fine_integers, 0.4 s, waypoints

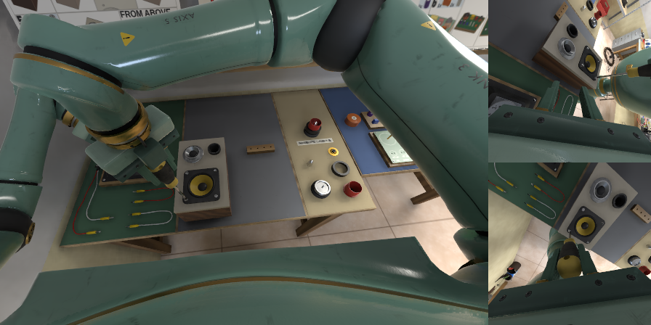R 305 141 280, 0 0 -100, 74 -68 0, 31. L 445 267 186, -25 -70 -67, -83 -20 52, 40. Base. Head -5 59. Camera 126 -5 596, 51 -4 -86, -9 -100 0
30538,14070,28045,28742,12599,-3,3133,44510,26706,18596,19449,-12482,2357,3962,0,0,0,-852,10363

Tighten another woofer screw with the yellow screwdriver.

30225,14115,28081,19449,24629,23,69,44496,26705,18590,19443,-12507,2377,3962,8,19,1,-846,10361
